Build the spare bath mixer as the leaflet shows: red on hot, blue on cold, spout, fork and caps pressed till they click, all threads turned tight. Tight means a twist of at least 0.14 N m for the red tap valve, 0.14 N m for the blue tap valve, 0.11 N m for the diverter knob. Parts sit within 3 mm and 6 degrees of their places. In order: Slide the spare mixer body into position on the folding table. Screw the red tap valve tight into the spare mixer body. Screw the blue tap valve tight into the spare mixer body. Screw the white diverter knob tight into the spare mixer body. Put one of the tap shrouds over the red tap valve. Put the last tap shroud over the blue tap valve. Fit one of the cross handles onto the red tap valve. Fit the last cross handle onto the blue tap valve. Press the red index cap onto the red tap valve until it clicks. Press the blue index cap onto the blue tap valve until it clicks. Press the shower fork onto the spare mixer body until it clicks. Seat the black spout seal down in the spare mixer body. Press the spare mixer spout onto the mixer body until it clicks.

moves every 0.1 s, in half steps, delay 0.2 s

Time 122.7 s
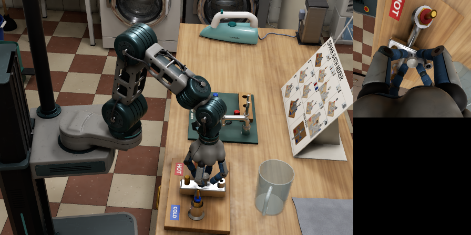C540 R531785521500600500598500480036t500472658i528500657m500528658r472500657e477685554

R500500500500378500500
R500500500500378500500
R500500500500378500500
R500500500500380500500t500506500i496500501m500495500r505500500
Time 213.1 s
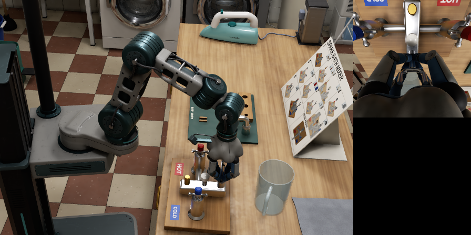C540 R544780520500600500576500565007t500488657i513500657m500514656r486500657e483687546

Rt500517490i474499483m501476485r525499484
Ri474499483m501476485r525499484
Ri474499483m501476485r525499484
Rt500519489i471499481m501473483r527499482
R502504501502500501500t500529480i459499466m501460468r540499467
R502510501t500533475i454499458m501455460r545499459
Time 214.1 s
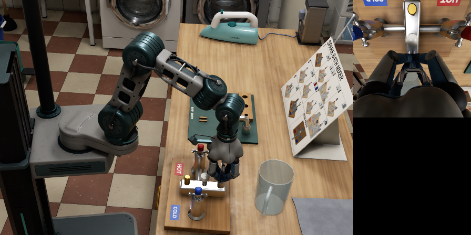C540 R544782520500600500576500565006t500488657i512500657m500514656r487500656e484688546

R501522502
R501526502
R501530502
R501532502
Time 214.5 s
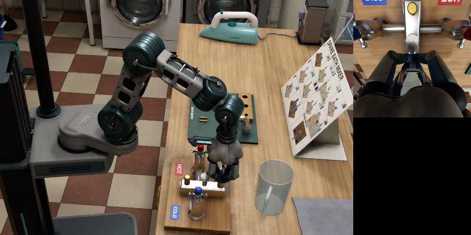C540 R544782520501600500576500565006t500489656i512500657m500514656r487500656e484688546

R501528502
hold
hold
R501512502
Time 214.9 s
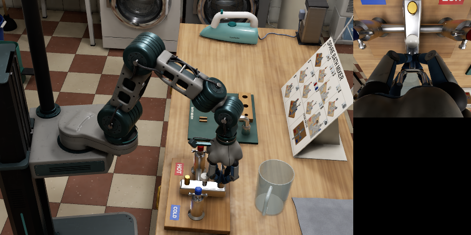C540 R544783520501600500576499565006t500489656i512500657m500514656r487500656e484688546

R501496502
R501494502
hold
hold
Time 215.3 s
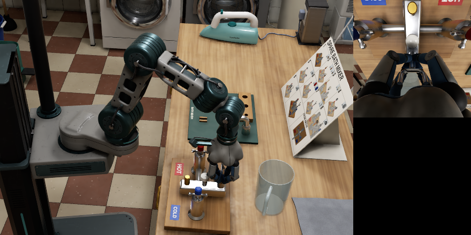C540 R544783520500600500576500565006t500488657i512500657m500514656r487500656e484688546

R501496502t500526482i462500470m500463471r537500471
R501498502t500509495i486500492m500486492r514500492
Rt500499500i501500500m500501500r499500500
Rt500497500i503500500m500503500r497500500
R501496502t500496500i505500500m500505500r495500500
Rt500486500i514500500m500514500r487500500
R499496502t500485500m500511501r487500500
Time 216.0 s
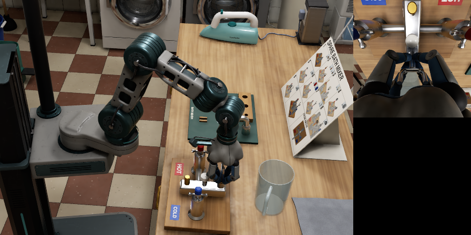C540 R544783520500600500576500565014t500484657i516500657m500517657r483500657e484688546

Rt500490500i509500500m500507500r492500500
R500498500t500498500i503500500m500502500
R500494500
R500470500
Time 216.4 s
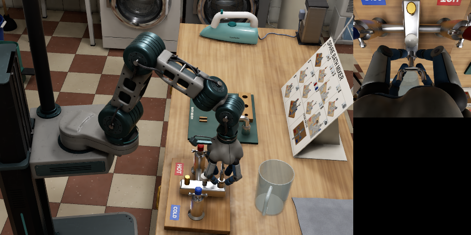C540 R544782520500600500576500565037t500471657i528500657m500527657r472500657e484688546

R499442502t500504500i495500500m500496500r504500500
R502418513498500493500t500504500
R504410528494500484500t500504500i495500500
R507424552489498474500t500503500i497500500m500497500r504500500
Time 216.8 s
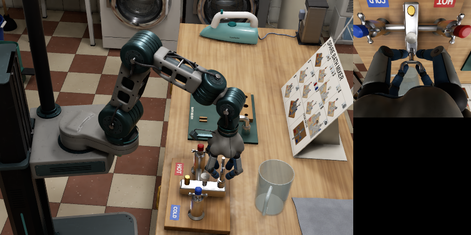C540 R545771521502600500576499565031t500475657i525500657m500525657r475500657e479686548

R512450572488498465500t500508496i488500494m500489495r511500495
R519476583489498459500t500502500i499500500m500498500r502500500
R523492590494498458500t500508497i487500494m500488495r511500495
R528498602498496460500t500496502i504500502m500504502r496500502
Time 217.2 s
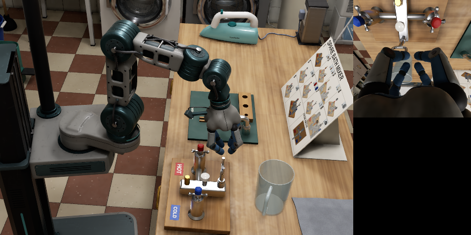C540 R548760535526596492573485566017t500481655i517500655m500518655r482500655e462684559

R531500612502494465500t500506497i490500495m500490495r510500495
R529500617507492475500t500495502i508500503m500506503r494500503
R527500619510492486500t500497502i507500503r495500503
R522500621512492495500m500508504
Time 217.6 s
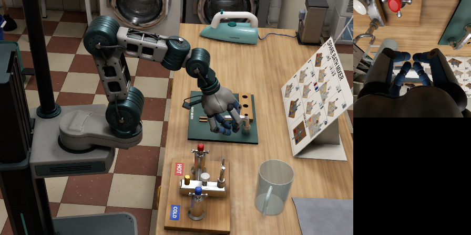C540 R554759558549587495565467569011t500483655i513500653m500514653r486500653e452686566

R515500624511492503500i504500502
R511504622512492516500
R508510619508494528500
R506524611504494537500
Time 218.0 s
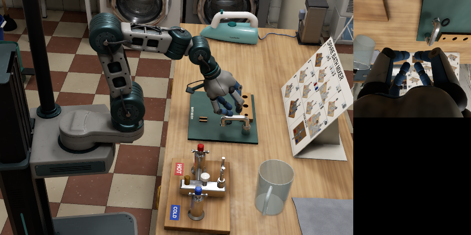C540 R557759584547588505562463569023t500479658i521500657m500521657r479500657e457685570

R507538600500494542500
R510554586496496543500
R510568576494498540500
R509578561494498534500
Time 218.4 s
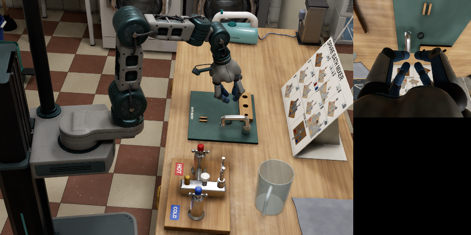C540 R557767606519598505568483571024t500479658i521500657m500521657r479500657e478685581

R506580542495498524500
R504568522496500513500
R503550511
R501528504
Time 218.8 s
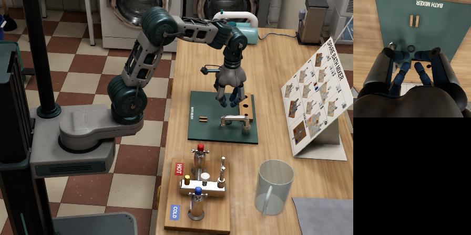C540 R558783616500600500569500572024t500479658i521500657m500521657r479500657e495692591

hold
hold
hold
hold
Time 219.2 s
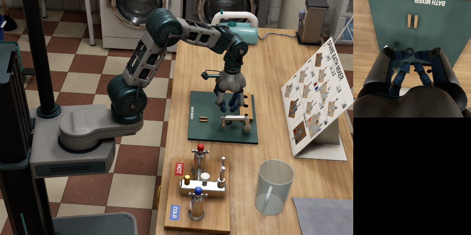C540 R558787616500600500569500572024t500479658i521500657m500521657r479500657e496692592

R496512501
R492522506
R489528507
R489530507
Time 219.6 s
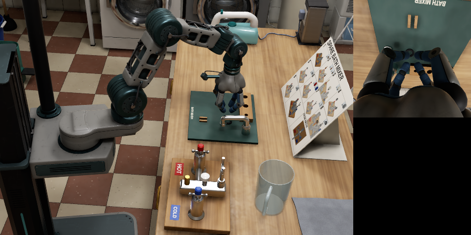C540 R557789617500600500569500572024t500479658i521500657m500521657r479500657e497693592

R493540504
R498550501
R500544500
R500528500
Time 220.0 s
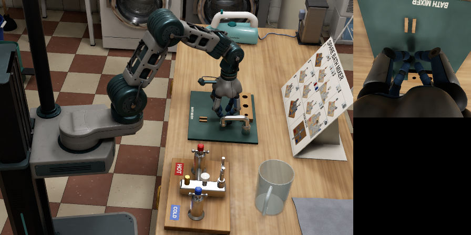C540 R556798618500600500569500572024t500479658i521500657m500521657r479500657e499694594

R500512500
R499504502
R497504511
R494504521
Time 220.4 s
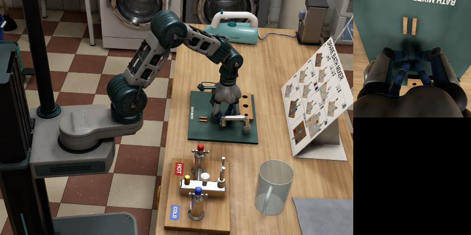C540 R556801618500600500569500572023t500479657i521500657m500521657r479500657e500695595

R494504521
R497500511
R499486504
R501470498t500493500i506500500m500506500r494500500
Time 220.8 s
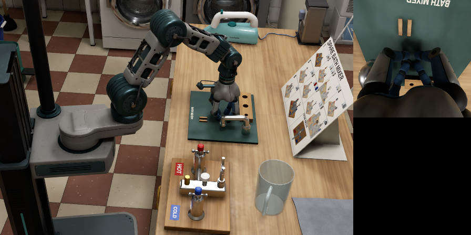C540 R555801621500600500569500572024t500479657i521500657m500521657r478500657e500695596

R509460490502498501500t500492500i508500500m500508500r493500500
R515462484499496502500t500494500
R520466483499494502500
R517470484m500501500
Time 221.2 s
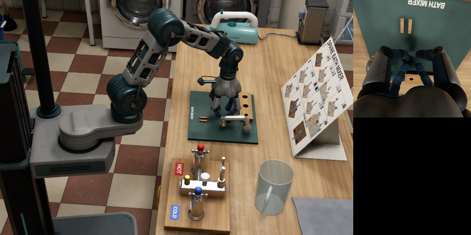C540 R556794619500600500568500573037t500472658i528500657m500528657r472500657e498694594

R512480489500498500500
hold
hold
hold
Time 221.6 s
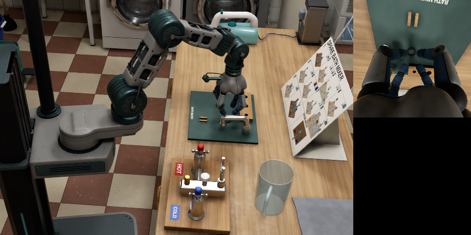C540 R559790617500600500567500574039t500471658i529500657m500529657r471500657e499694593

hold
R499518498
R497536495
R497544495
R499540498
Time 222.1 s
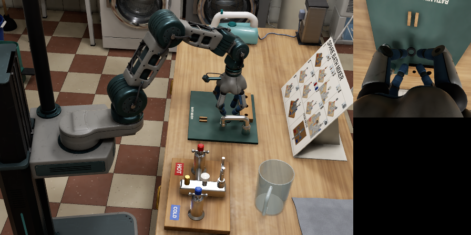C540 R559792617499600500567500574039t500471658i529500657m500529657r471500657e500694593

R500534500
R500526500
R500514500
hold
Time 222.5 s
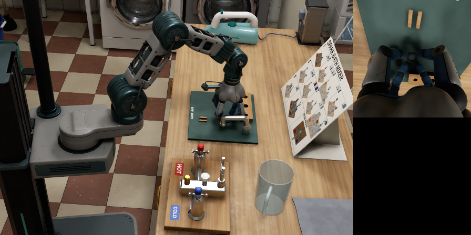C540 R559800616499600500567500574039t500471658i529500657m500529657r471500657e503696594

hold
Rt500505500i495500500m500495500r505500500
hold
Rt500505500
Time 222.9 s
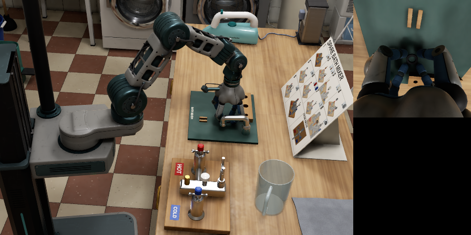C540 R559801616500600500567500574038t500472658i529500657m500528657r472500657e503696594

Rt500506499i495500500m500495500r505500500
Rt500506499i495500500m500495500r505500500
Rt500507499r505500500
Rt500505500i495500500m500495500r505500500
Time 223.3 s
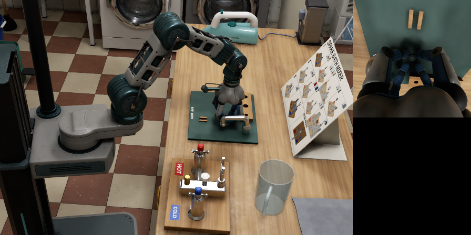C540 R559801616499600500567500574026t500477658i522500657m500522657r478500657e503697594

Rt500502499i495500498m500495498r505500498
Rt500504498i492500496m500492496r508500496
hold
Rt500504498i494500497m500494497r507500497
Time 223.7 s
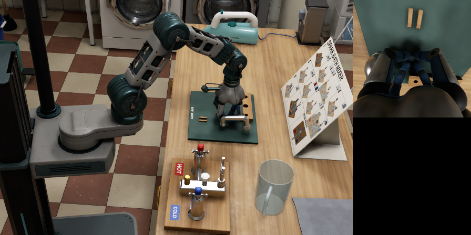C540 R559801616500600500567500574019t500481657i519500657m500519657r481500657e503696594

Rt500503499i496500499m500496499r505500499
Rt500503499i495500498m500494498r506500498
R498500499t500503499i493500497m500493497r507500497
R498476499500500500500t500503498i492500496m500492496r508500496
R497444495501500498500t500504498i491500496m500491496r509500496
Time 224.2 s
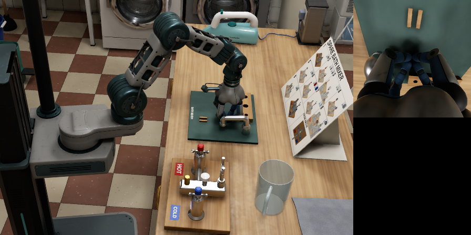C540 R559801617500600500567500575012t500485655i516500655m500515655r485500656e502696594

R494412486503500490500i490500495m500491495r510500495
R487398473505502485500t500506497i489500494m500490494r511500494
R476396453507502475500i488500494m500488494r512500494
R469402436508502465500t500507497i487500493m500487493r513500493
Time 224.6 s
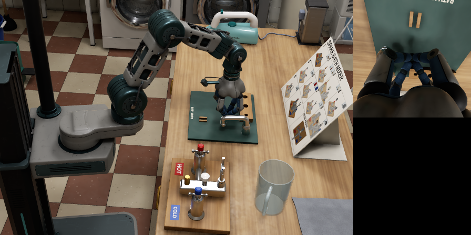C540 R558787615505600502567496574011t500484655i515500655m500515655r485500656e492690589

R460414423506502460500t500508496i486500492m500486492r514500492
R457428414504504459500i484500491m500485491r515500491
R454444403501506463500t500509495i483500491m500484491r517500490
R451458393497506470500t500510495i482500490m500483490
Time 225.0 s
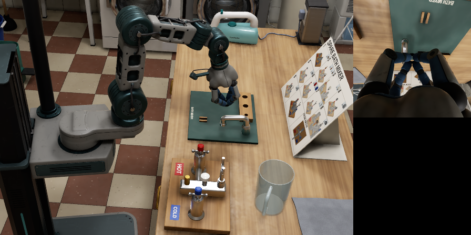C540 R552768601530595507564474573011t500485655i515500655m500515655r485500655e462684574

R448474388493508483500t500511494i481500489m500482489r519500489
R449486386490508493500i480500488m500481488r520500488
R449494386487508500500t500512493i479500487m500480487r521500487
R449498386488510505500t500513492i478500486m500479486r522500486
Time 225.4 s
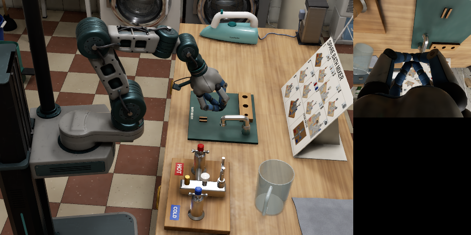C540 R542760578548588503561464570011t500485655i515500655m500515655r485500655e438691565

R449498386490510512500t500514492i477500485m500478485r523500485
R449500386492508520500
R452504389495508532500
R456512395501506540500
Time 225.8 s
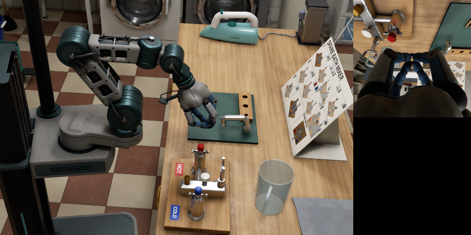C540 R531759553544589494567472569011t500485655i515500655m500515655r485500655e431694564

R462528405508504544500
R466544412510504543500
R473562431510504536500
R481570451511502526500
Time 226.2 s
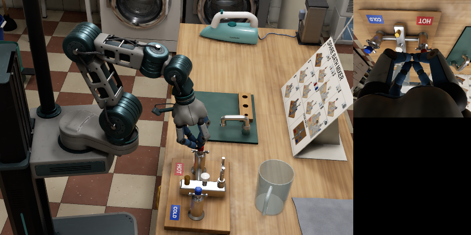C540 R522764532517598494574491566011t500485655i515500655m500515655r485500655e446687558

R488564471508502515500
R494550486502500507500
R499526498499500502500
R500508500
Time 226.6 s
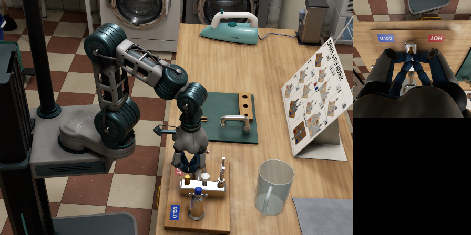C540 R518777522500600501576499565011t500485655i515500655m500515655r485500655e458684551

hold
R500500500
hold
hold
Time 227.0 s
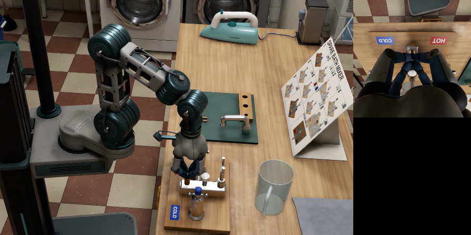C540 R518780522500600501576500565011t500485655i515500655m500515655r485500655e459684551

hold
R500504500
R498508501
R498508501
R500506500
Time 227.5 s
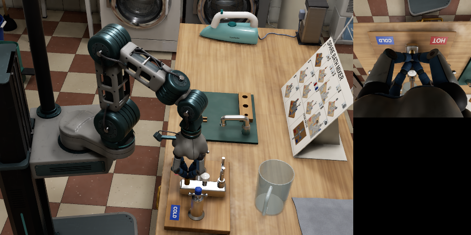C540 R518780522500600500576500565011t500485655i515500655m500515655r485500655e459684551

R500508500
R500510500
R500512500
R500514500
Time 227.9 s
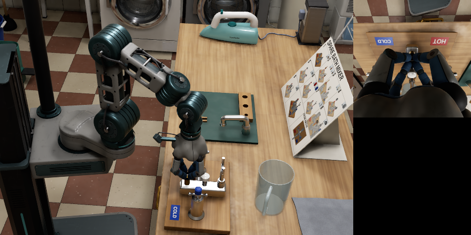C540 R518782522500600500576500565011t500485655i515500655m500515655r485500655e460684550

R500518500
R500520500
hold
hold
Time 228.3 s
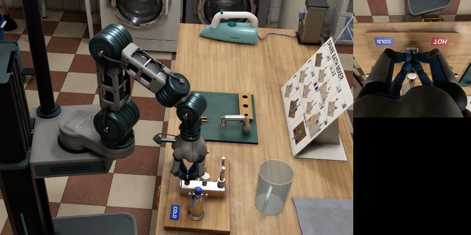C540 R518783522500600500576500565011t500485655i515500655m500515655r485500655e461684550

hold
R500506500t500513493i479500487m500479487r521500487
R500500500t500505497i489500494m500490494r511500494
Rt500497501i501500500m500502500r498500500
Rt500494502i506500502m500507502r493500502
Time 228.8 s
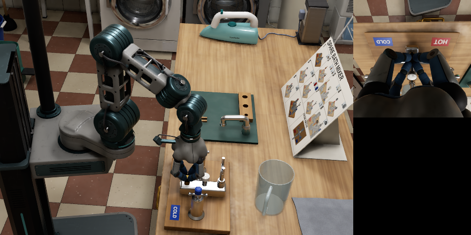C540 R518783522500600500576500565011t500485655i515500655m500515655r485500655e461684550

R500506500t500493503i507500503m500508503r492500503
R500516500
R499524502t500498501i506500502m500502501
R498526501i507500502
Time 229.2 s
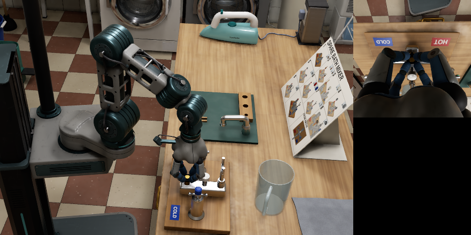C540 R518784522500600500576500565024t500478658i518500656m500521657r479500658e461684550

R500526500i508500503m500499500
R500532500i509500505
R501538498t500502500i511500507r502500499
R501542496t500502499i512500508m500498499
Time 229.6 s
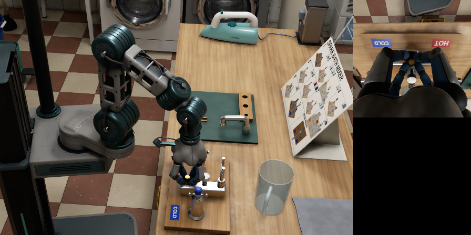C540 R517787523500600501576500565027t500477658i516500652m500523658r475500659e463684549

R503530497t500502499r503500498
Ri502500502
Ri502500502
Ri502500502r500500501
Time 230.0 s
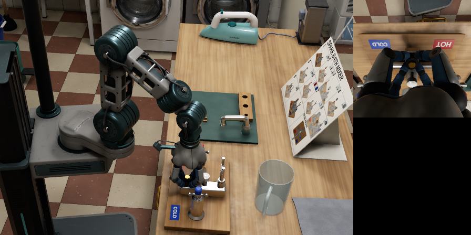C540 R517790522500600501576500565022t500479657i523500657m500521657r479500657e464684548

R500516500t500492501i509500502m500507501r493500501
R502492501t500482501i519500502m500517501r483500501
R505460504497500497500t500480500i521500501m500520500r480500500
R514422517493500488500t500488500i514500500m500513500r487500500
R521402534491500481500t500499500i501500499m500503500r497500500
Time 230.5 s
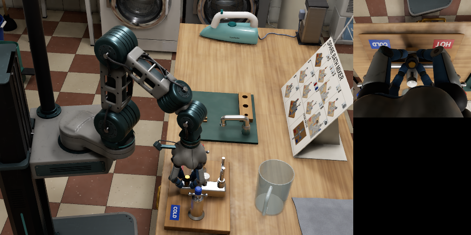C540 R518786522500600500576500565050t500464658i536500659m500534658r466500658e462684550

R535406550488500471500t500503500i496500499m500498500r502500500
R546418564486500462500i495500499
R554436577490498457500t500502500r502500500
R562452585494498458500
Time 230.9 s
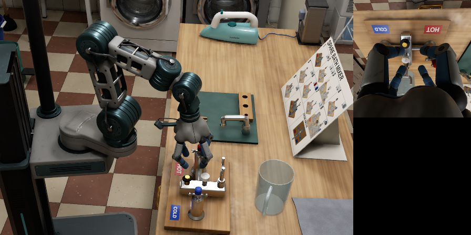C540 R525767532521598492575489565054t500463657i538500658m500537657r463500657e445687560

R570470592500498465500
R573484597505496470500i499500500
R575494598510496480500
R577498598512496489500
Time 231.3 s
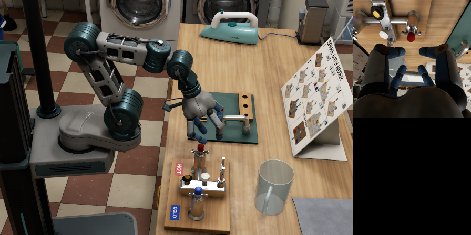C540 R540759551546589492569471566052t500464657i536500657m500536657r464500657e439690564

R579500599513496500500
R579500599512496508500
R579502597510496522500
R579508593507498533500
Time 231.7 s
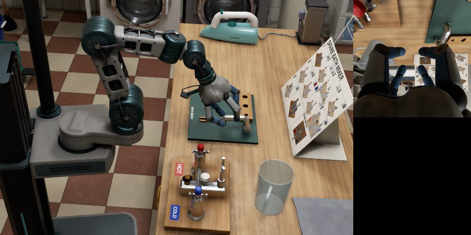C540 R556759573547588500567464565052t500464657i536500657m500536657r464500657e455685567

R572522586502498540500
R565538576498498541500
R551556559498500535500
R539568545496500526500
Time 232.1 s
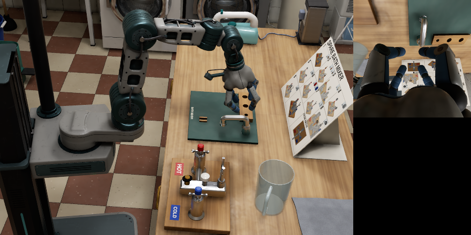C540 R570763592520598502574484566052t500464657i535500657m500536657r464500657e487687577

R524562526497500516500
R511548512
R503526503500500500500
hold
